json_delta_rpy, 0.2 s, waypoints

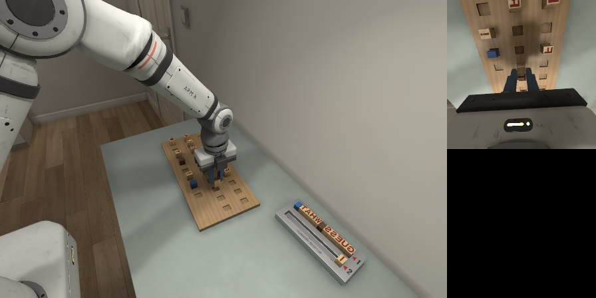R 576 139 904, 0 0 -100, 100 -6 0, 19. Base. Camera 360 -267 1417, 39 65 -65, 87 -50 1

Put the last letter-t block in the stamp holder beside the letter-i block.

{"arm": {"position": {"x": 12.2, "y": -27.4, "z": 30.8}, "rotation": {"roll": 0.0, "pitch": 0.0, "yaw": 1.0}, "grip": 0.08}, "base": {"forward": -0.2, "left": 0.0, "turn_left": 0.0}}
